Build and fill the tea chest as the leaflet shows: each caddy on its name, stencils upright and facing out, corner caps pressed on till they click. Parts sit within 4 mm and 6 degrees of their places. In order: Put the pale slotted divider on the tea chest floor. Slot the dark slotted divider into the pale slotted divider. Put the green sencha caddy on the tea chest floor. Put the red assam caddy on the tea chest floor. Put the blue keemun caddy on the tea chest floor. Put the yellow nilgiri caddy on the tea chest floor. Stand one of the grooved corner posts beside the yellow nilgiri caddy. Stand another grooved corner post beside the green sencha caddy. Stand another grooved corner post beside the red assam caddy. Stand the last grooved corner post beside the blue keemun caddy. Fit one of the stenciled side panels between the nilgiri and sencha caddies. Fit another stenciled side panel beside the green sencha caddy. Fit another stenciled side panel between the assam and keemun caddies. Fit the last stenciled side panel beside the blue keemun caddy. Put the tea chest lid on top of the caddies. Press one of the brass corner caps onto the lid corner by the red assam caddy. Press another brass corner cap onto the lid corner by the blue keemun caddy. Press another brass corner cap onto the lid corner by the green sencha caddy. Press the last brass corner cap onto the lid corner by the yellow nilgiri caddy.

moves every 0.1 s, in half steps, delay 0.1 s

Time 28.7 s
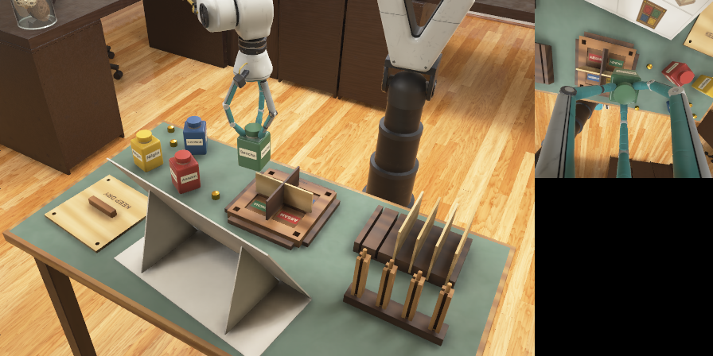C539 R493666504500600500435500576036t500477698i522512699m479512699e451596585

R523538455
R514546481
R506534495
hold
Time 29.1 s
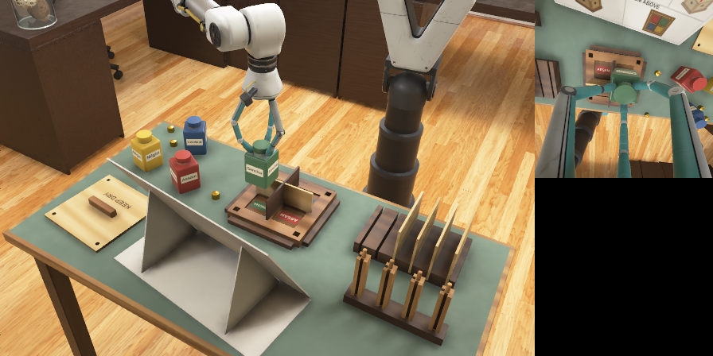C539 R497672496500600500440499580036t500477698i522512699m479512699e451600572

R502504501i479491493m521489492
hold
hold
hold
R502518499502500501500
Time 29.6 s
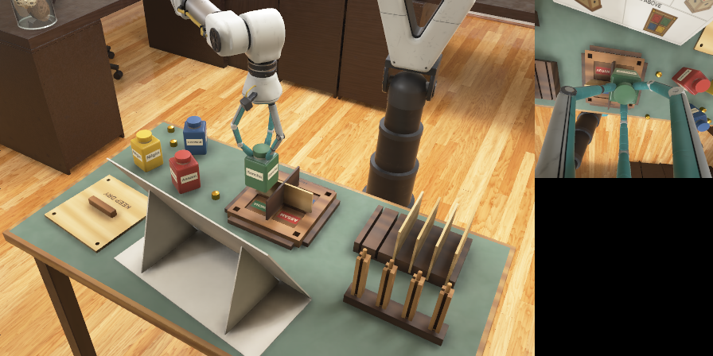C539 R496674496500600500440500580036t500477698i522513699m479512699e451600572

R503542497504498501500
R502570499
R502580499
R504572501
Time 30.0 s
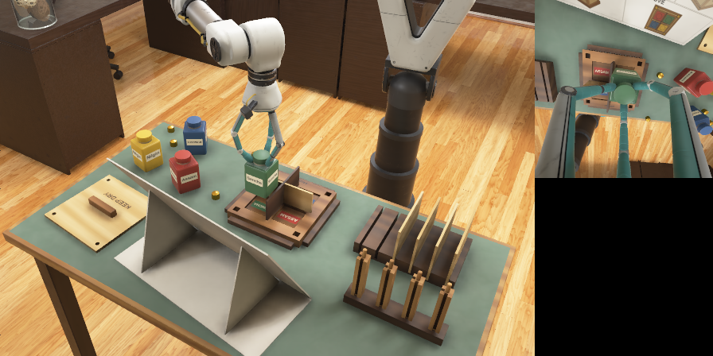C539 R496680495499600502439498579036t500477698i522513699m479512699e452603570

R504554501
R504536501
R503526503
R504514501
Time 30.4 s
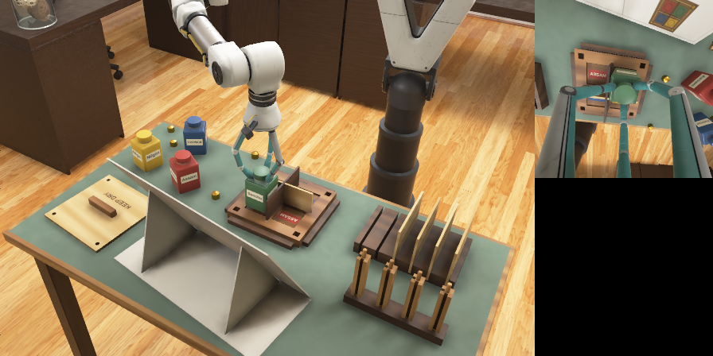C539 R496691496499600502439498579036t500477698i522513699m479512699e452606569

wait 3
R502498501t500509498i484492496m516492495
Rt500503500i495497499m506497499
Rt500499500i501500500m499500500
Rt500499500i501501500m499501500
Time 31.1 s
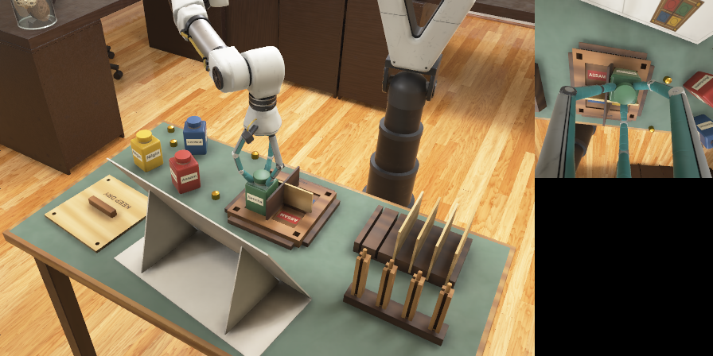C539 R497693496499600502439498579039t500476699i524514699m477513700e452607570

Rt500498500i501501500m499501500
Rt500498500i502501500m499501500
Rt500498500m498501500
Ri501500500
R504494501t500497500i501501500m498501500
R504474501t500492501i506503500m494504500
R499452502t500492501
R482438511
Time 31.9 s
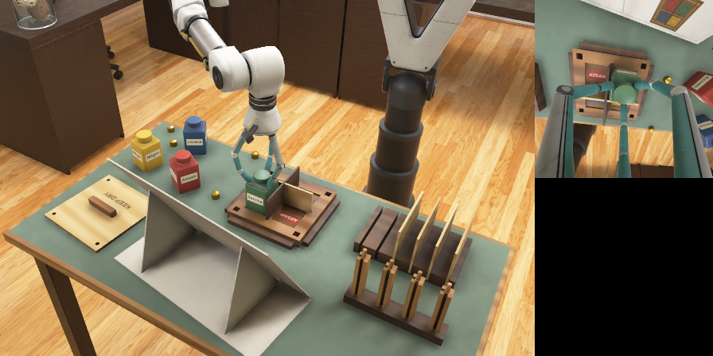C539 R497692496499600502439498579049t500470699i527516699m473516700e452607570

R460438524t500498500
R420450546t500499500m499500500
R389464561
R364480575498500499500
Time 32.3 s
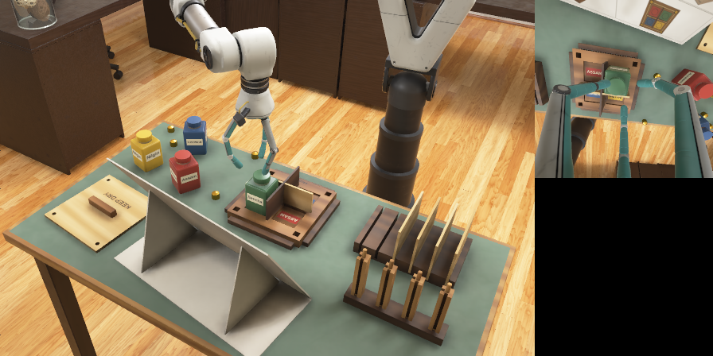C539 R490683499499600502439498579059t500464699i531518699m469518700e451602576

R354492579
R352502580498500499500
R357508577
R369522570
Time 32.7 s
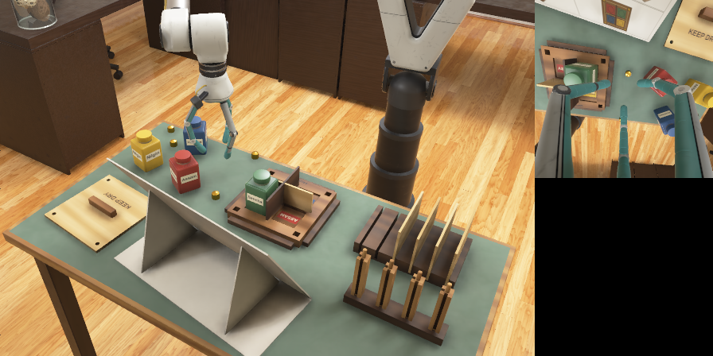C539 R467681511500600501439500579059t500464699i531518699m469518700e453596597

R391534560
R428544542
R462544522
R489532509
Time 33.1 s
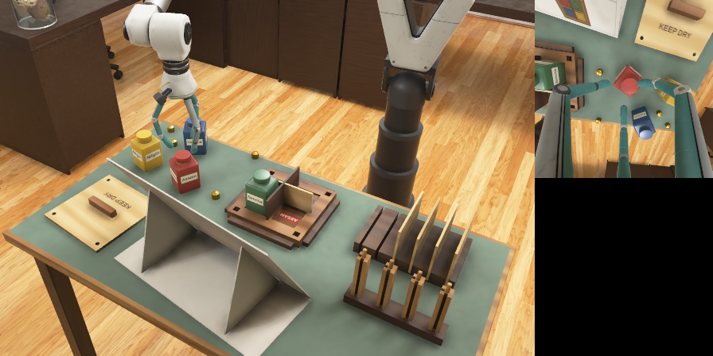C539 R447686521501600500439500579059t500464699i531518699m469518700e456593607

R499516502
hold
hold
hold
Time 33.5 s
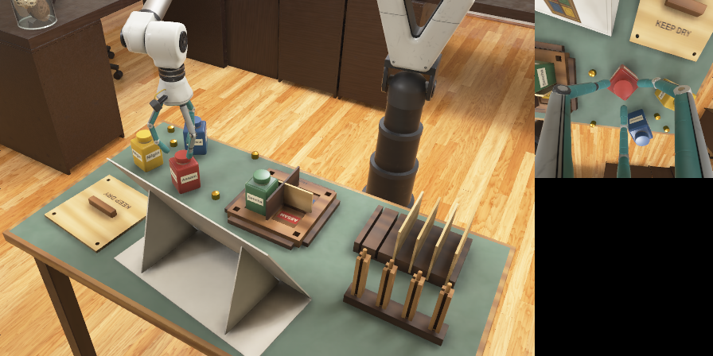C539 R445691522500600500439500579059t500464699i531518699m469518700e456593607

R506512500
R508528500t500503500i498499500m503499500
R508538500t500508500i493496500m508496500
R506536502t500512500i490494500m511494500
R504522501t500511500i490494500m510494500
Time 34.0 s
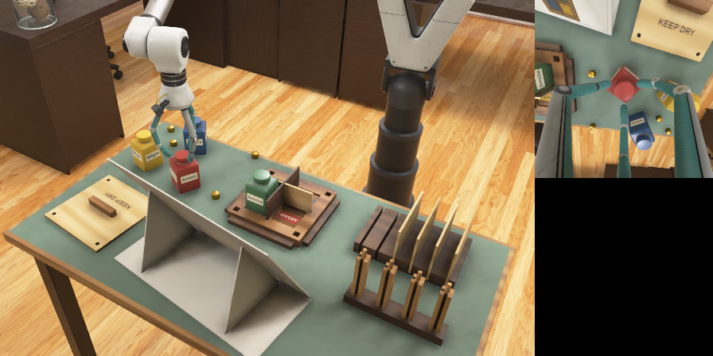C539 R445695522500600501439500579053t500468700i529516699m472517700e456594606

Rt500504499i495497499m505497499
Rt500507497i489494496m510494496
Rt500512495i482490493m518490493
Rt500514496i480489493m519489493
